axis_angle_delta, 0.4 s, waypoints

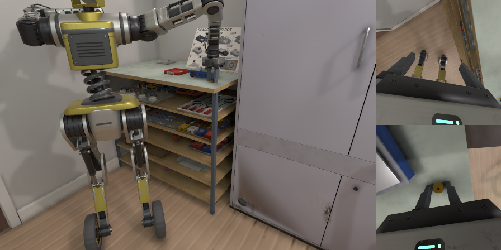R 124 -557 864, 0 1 -100, -86 -51 -1, 36. L 403 -1 1003, 0 0 -100, 0 -100 0, 110. Base. Camera -1044 -118 1156, 88 -22 -41, -26 -97 -3

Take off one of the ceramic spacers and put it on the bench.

right position: 0.4 -0.3 5.7; rotation: -0.03 -0.02 -1.00 3.9; gripper: 2.8
base: 0.0 0.0 0.0
